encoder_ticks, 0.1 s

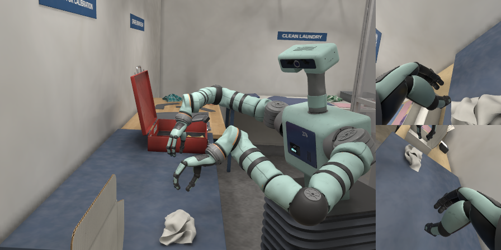R joints 94 75 -72 110 105 -62 37, 540 -163 131, 0 0 -100, 77 64 0, 34, tips 12 16 104, 18 63 105, 3 63 106. L joints 68 46 -42 115 60 -122 112, 595 154 133, 38 8 -92, -90 -21 -39, 25, tips 13 -21 104, 18 -58 105, 3 -58 105. Torso joints 191. Base. Camera 824 1037 528, -25 -94 -23, -97 25 4
3115,2900,1228,3302,3245,1339,2470,34,12,16,104,18,63,105,3,63,106,2826,2573,1568,3360,2732,659,3328,25,13,-21,104,18,-58,105,3,-58,105,191,0,0,2048

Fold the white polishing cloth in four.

3100,2898,1240,3275,3283,1344,2386,34,12,16,104,18,62,105,3,62,106,2820,2517,1549,3355,2707,539,3431,25,12,-20,104,18,-58,105,3,-58,105,191,0,0,2048
